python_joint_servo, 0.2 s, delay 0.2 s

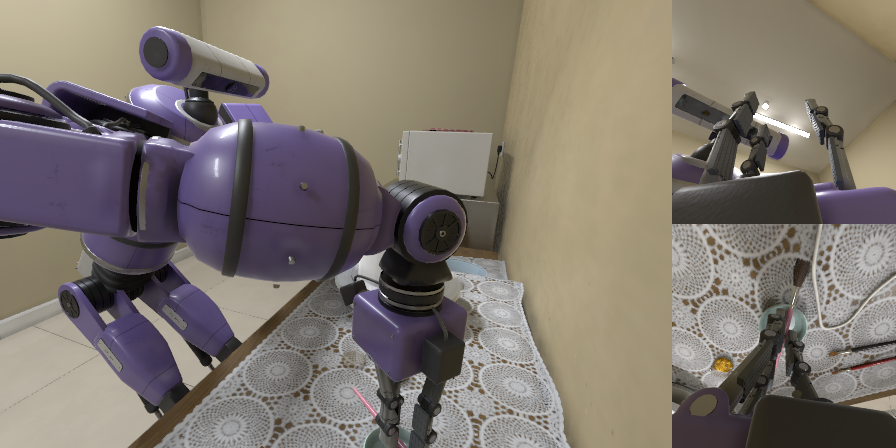R joints 111 79 -79 93 -85 81 -101, 644 -276 62, 0 0 -100, -64 -77 0, 7. L joints 87 60 -88 137 51 100 116, 340 87 367, 0 0 100, 62 78 0, 62. Torso joints 289. Camera 684 -588 391, -35 90 -27, 93 37 3
right.servo_j([1.941, 1.386, -1.385, 1.624, -1.482, 1.407, -1.771])
right.gripper.move(0.007)
left.servo_j([1.513, 1.045, -1.538, 2.385, 0.891, 1.754, 2.027])
left.gripper.move(0.062)
torso.move(0.289)

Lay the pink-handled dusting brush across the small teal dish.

right.servo_j([1.921, 1.380, -1.389, 1.630, -1.502, 1.380, -1.760])
right.gripper.move(0.022)
left.gripper.move(0.061)
